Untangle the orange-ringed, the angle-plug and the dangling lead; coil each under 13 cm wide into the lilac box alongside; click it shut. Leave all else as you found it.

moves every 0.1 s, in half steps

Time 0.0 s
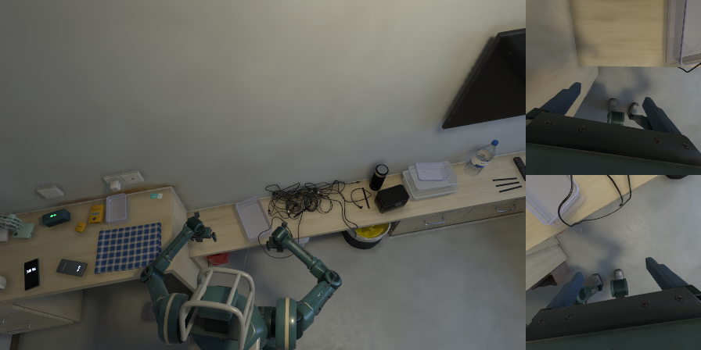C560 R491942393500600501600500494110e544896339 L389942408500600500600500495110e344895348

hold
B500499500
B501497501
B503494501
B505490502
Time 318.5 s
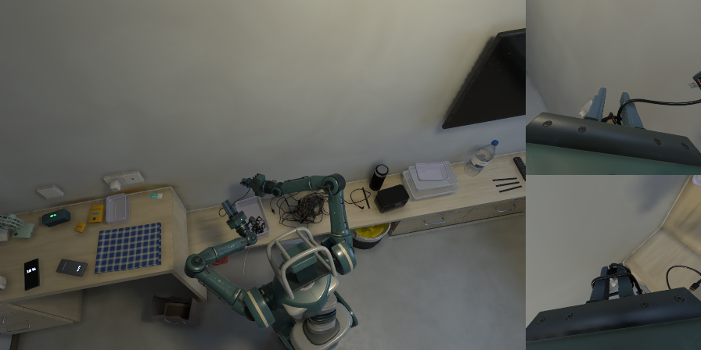C560 R443900471413529541504586449014e552843432 L425881434448455573531569565026e398875354

R494496484e487486487
R498500493e495496495
hold
hold
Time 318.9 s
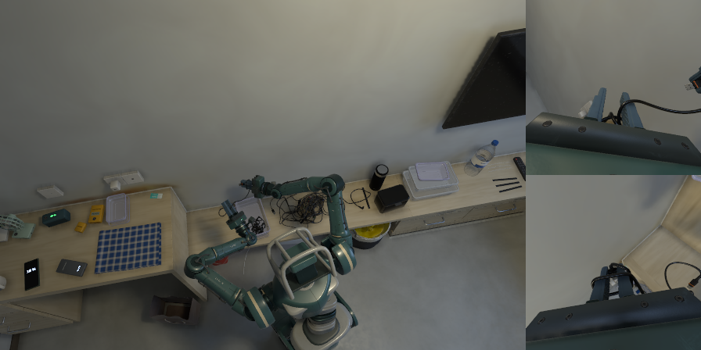C560 R443900469413529540504586449014e550842430 L425881434448455573532569565026e398875353

hold
hold
L486476480499494506516
L474458463492488515500
L477484468485486519500
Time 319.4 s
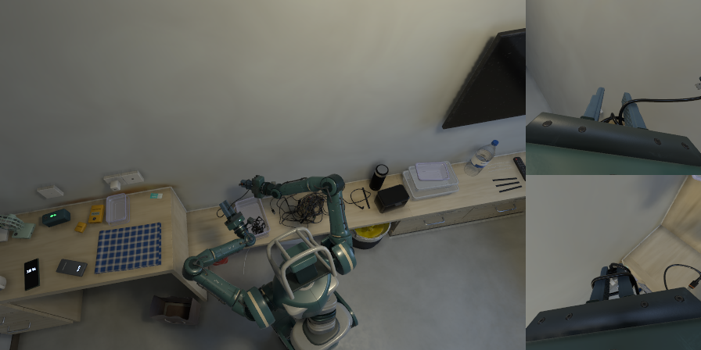C560 R442899469413529540504586449014e550842430 L422876430448455572526572564038e396872349

L487528485481486520500e487518487
L489552493480486522500e488540497
L489560493480486522500e490548500
L491562496484488517500e490554500
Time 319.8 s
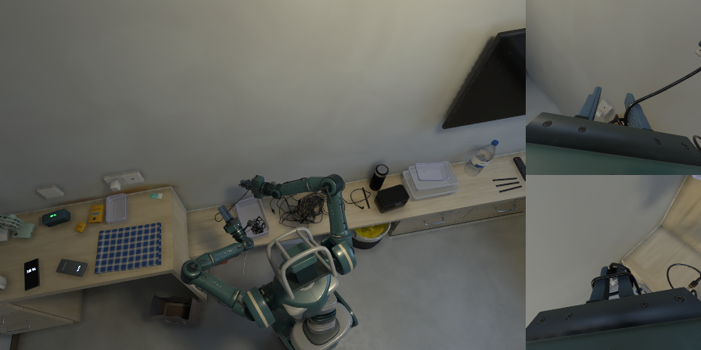C560 R442899469413529540504586449014e550841430 L420885428447457573508583555043e394878348

L491562496485492511500e489566493
L489562495491496504500e489572487
L489562495496498501500e488572481
L487564495496500499500
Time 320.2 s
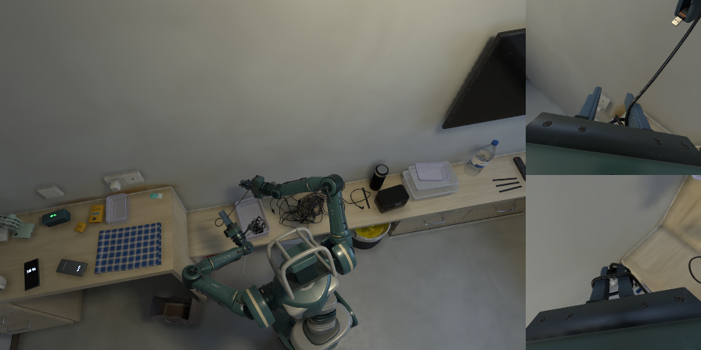C560 R442900469413529540504586448014e550841430 L418897428446459574502587549043e392892346

L487564493497500497500
L485564492497500497500e496546483
L485560492497500497500e498548481
L487542493
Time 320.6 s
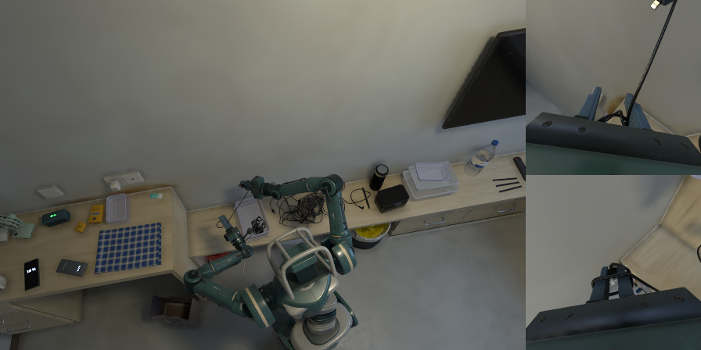C560 R442900468413529540504585448014e549841430 L416910427445462575504588547043e391902343

L495518495498500500500
L497504497498500501497
L499500498498500500496
hold
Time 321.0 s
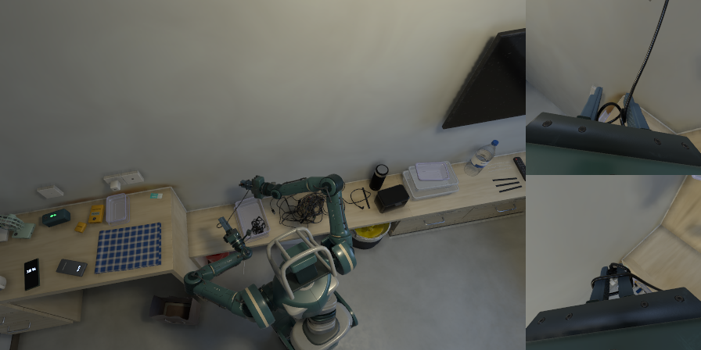C560 R442900469413529540504586448014e549841430 L415912426445463575504588547039e391903342

L500500500500500500503
hold
hold
hold
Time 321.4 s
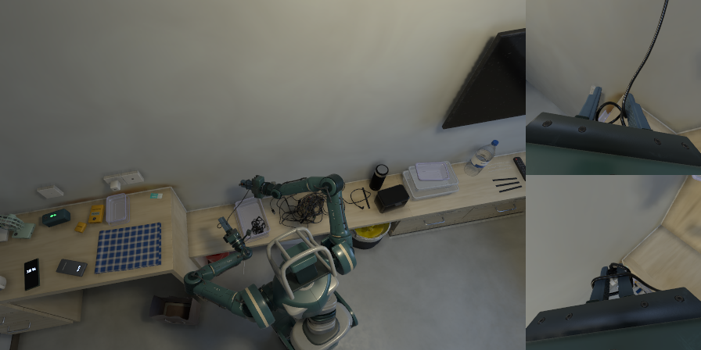C560 R443899469413529540504586449014e550841430 L415912426445463575504588547042e391903342

hold
hold
hold
hold
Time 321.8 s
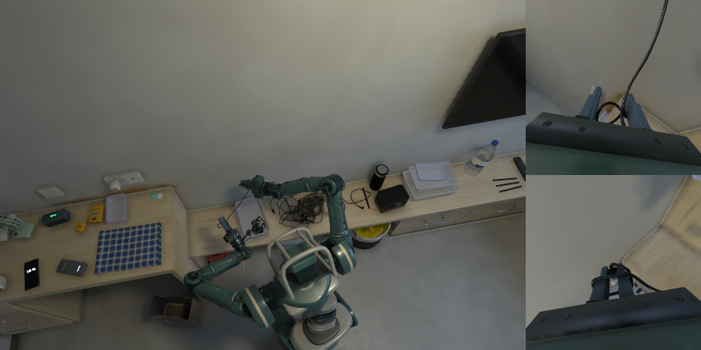C560 R443899469413529540504586449014e550841430 L415912426445463575504588547042e391903342

hold
hold
L487512493
L477522486
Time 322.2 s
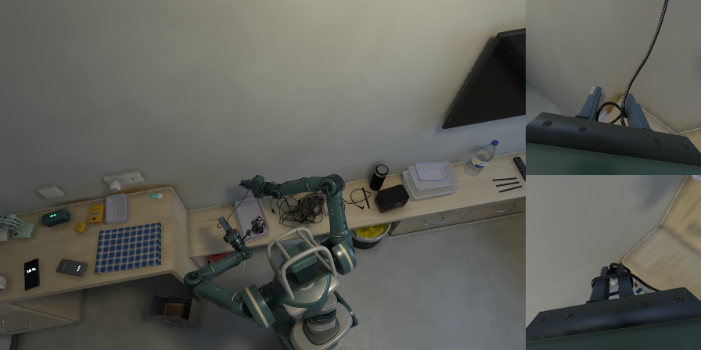C560 R443899469413529540504586449014e550841430 L414913426445463575504588547042e391903342

L469530482
L471526483
L473510483500502500500
L479486483502506499500
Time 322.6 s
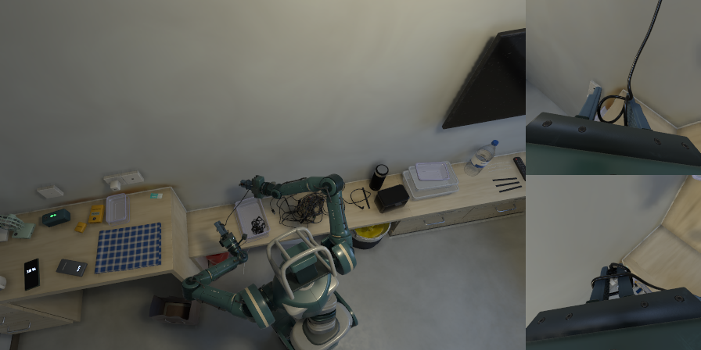C560 R442900469413529540504586449014e550841430 L408917422445463575504588547042e389904336

L490454481504512499500e481462458
L496430481504514499500
L499416479504516499500
R500506498500498498500 L500414482505516497500
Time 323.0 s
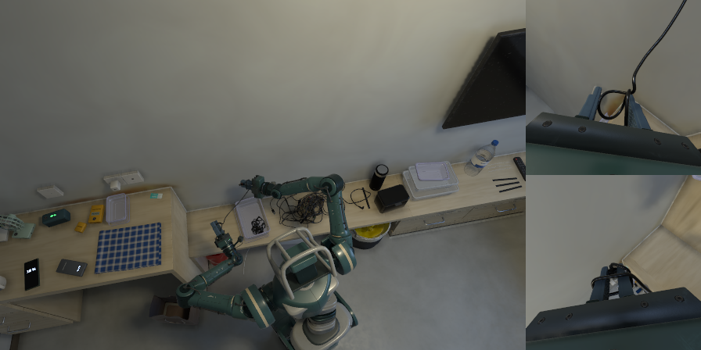C560 R443899469413529540504586449014e550841430 L407907419451461578509587548042e385896326

R507536489498490483500 L503414488505514497500e489458450
R513572480495480470500 L507416496504512499500e495458462
R522588468493474461500 L513418505502508500500e498464481
R529586458493472461500 L517420514e503468505
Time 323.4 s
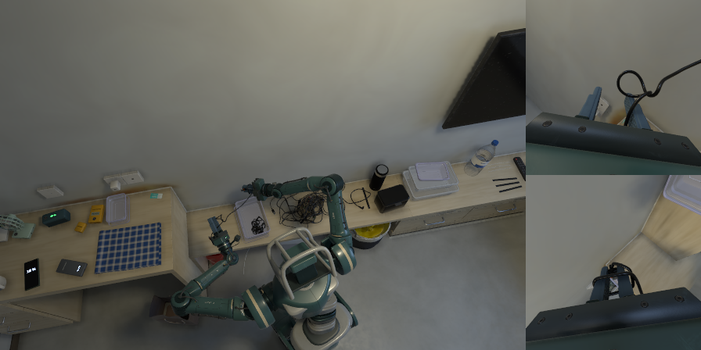C560 R445911465415545529525582448014e550844432 L408887417459460582515586550042e384888318

R534578446494470464500 L523418522e503462521
R537572439491468467500 L525420525e504460526
R542566430491466471500e531534526 L526422527e509460531
R544560418488462474500e547554534 L524428528500502500494e509462529
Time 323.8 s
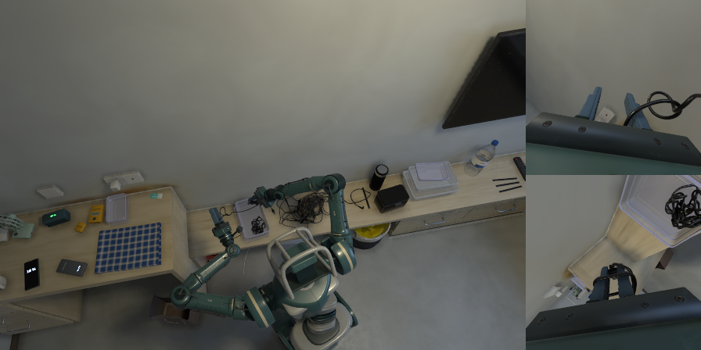C560 R452927453425565508555569453014e554848436 L413871422459460582515586550042e385880323

R549544392483452475500e565580545 L518454535500510502500
R556530363477440478500e569600547 L511484542499518504500
R560504352472434487500e559594535 L506508543500526502500
R559478348467434498500e546576521 L507516541501530496500
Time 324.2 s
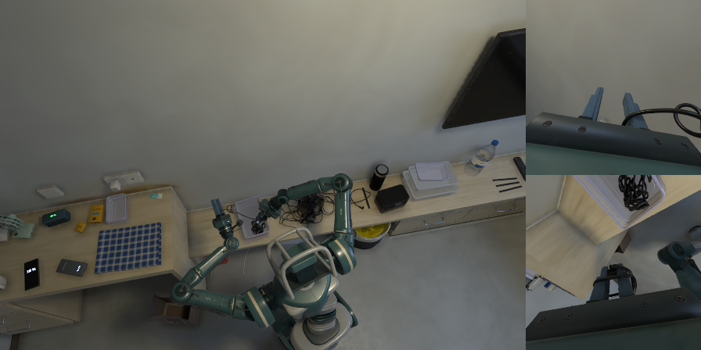C560 R463933427439574471579554471014e566865444 L416865430469460586519586547036e386877325

R553448348463436510500 L508522535502530490500
R545432365461442515500e523576514 L508522529503528486500
R528448416472464512500e514556510 L506514516502518490500
R512478468488486505500 L501506506
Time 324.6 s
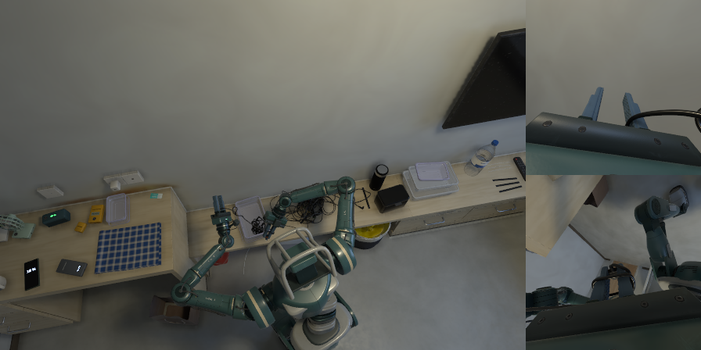C560 R472923403452561437583555489014e572878446 L418869436482460590533583544036e386881325

L500502500
hold
hold
hold
